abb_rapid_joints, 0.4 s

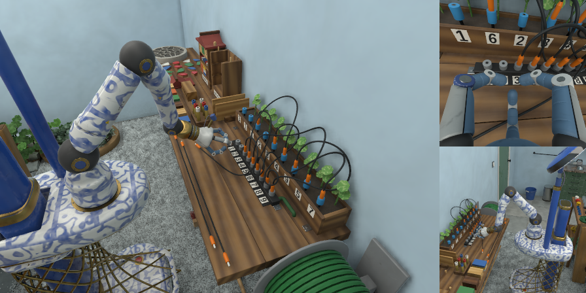R joints -8 38 19 131 41 -56 91, 579 115 77, 85 -12 -51, -31 -90 -31, 24, tips 0 -20 133, 17 10 133, -18 10 133. Torso joints 521. Base. Camera 278 -726 750, 24 76 -61, 95 -32 -3
MoveAbsJ [-7.9,37.9,19.4,130.7,40.9,-56.0,90.8], vmax, fine, tool0;
g_MoveTo 24.0;
Set_thumb [0.0,-19.6,132.6];
Set_index [17.5,10.0,132.7];
Set_middle [-17.7,9.9,132.8];
Set_torso [520.6];
Set_base [0.0,0.0,0.0];

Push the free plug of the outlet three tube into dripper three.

MoveAbsJ [-3.8,24.1,17.5,126.7,49.9,-15.3,75.7], vmax, fine, tool0;
Set_index [18.3,9.7,132.7];
Set_middle [-17.2,10.0,132.9];
Set_base [0.0,0.1,0.0];
